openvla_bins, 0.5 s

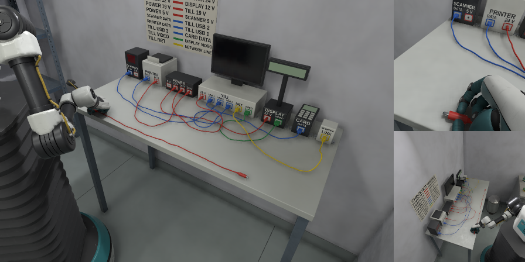R -483 -89 1284, -43 56 71, 53 -49 70, 1, tips 18 35 105, 20 56 107, 6 45 63, -10 42 56, -22 41 51. Base. Camera 695, 3 -81 -59

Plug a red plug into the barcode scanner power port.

138 95 113 128 153 149 1 128 125 130 127 131 130 128 128 128 128 128 128 128 128 128 128 128 128
